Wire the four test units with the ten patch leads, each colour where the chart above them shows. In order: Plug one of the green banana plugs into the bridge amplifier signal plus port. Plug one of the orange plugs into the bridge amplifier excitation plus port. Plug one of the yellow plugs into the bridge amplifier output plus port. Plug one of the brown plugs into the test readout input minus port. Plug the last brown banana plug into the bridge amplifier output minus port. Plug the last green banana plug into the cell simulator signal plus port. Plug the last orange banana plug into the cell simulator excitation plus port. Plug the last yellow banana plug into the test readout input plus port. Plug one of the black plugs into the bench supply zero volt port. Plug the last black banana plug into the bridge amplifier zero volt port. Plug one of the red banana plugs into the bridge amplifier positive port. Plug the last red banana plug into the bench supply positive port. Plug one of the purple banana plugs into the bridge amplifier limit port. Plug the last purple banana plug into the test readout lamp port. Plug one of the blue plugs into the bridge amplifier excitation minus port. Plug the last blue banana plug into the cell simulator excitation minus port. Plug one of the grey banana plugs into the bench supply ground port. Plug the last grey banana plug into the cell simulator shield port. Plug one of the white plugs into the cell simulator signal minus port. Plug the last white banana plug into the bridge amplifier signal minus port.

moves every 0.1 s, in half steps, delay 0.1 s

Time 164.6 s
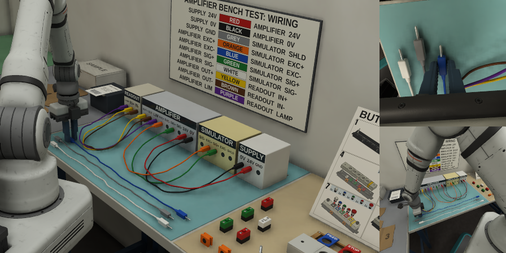C523 R411678615500600500575500566011e412543560

hold
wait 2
R500484500
R500466500500502500500
R501448497500512500500
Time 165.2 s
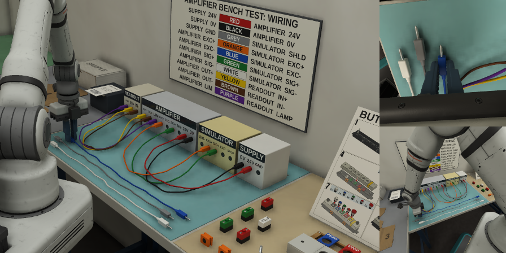C523 R411677615500600500575500566011e412543559

R504438498498524501500
R517440499498532501500
R535450499500536500500
R550464499500536500500
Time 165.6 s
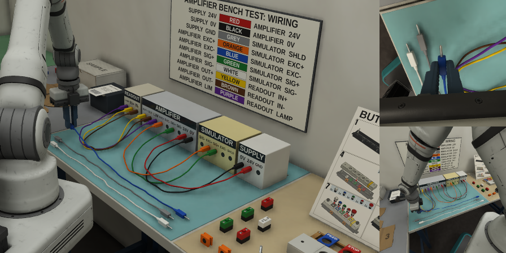C523 R413663615500600500587500550011e414535551

R561478498500538500500
R565490499500538500500
R565498499499538498500
R565500499499536498500
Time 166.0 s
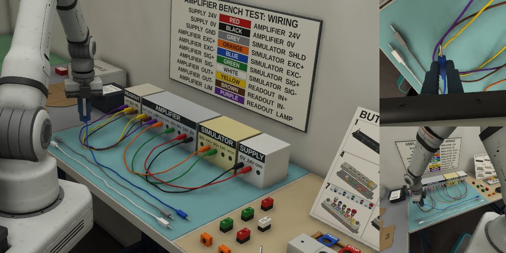C523 R427659614499600500597501523011e421534549

R565500499500536500500
R567500498500538500500
R567500498499538498500
R565500499499538498500
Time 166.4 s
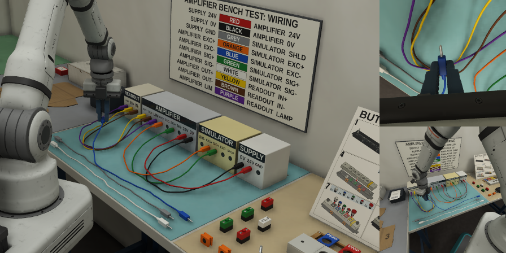C523 R439659614499600500600501499011e426535549

R565498499502538499500
R567498498502536499500
R566500496500536500500
R565502499500538500500
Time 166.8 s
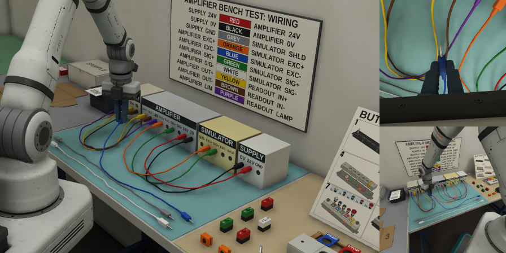C523 R454659613500600500596500471011e433536549

R564502501499538498500
R565506503499538498500
R563514508500538500500
R558524515500536500500
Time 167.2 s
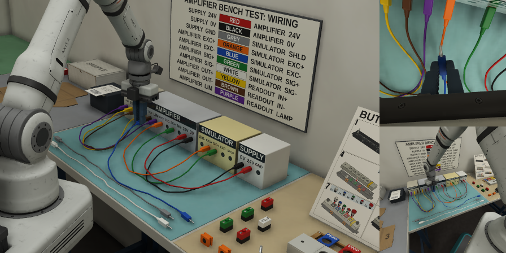C523 R470660613500600500581500441011e442540550

R549530520500534500500
R534528517502524499500
R522522514502512499500
R510512507
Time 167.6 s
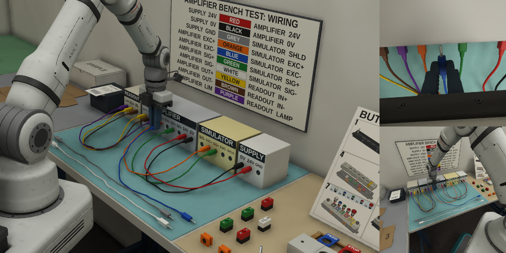C523 R480666617500600500567500426011e448546555

R502504504499502498500
hold
R499498498500500500500
hold
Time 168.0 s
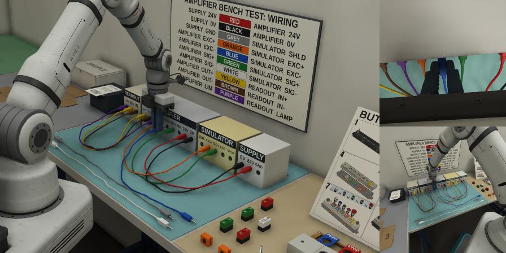C523 R480667618500600500566500425011e448547555

hold
R503500503
R507500506
R510500508
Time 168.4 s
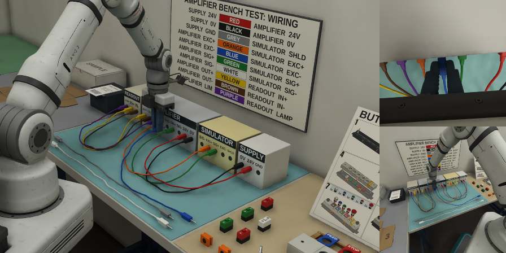C523 R481667618500600500566500425011e448547556

R511498510
R515498513
R517500514
R521500517
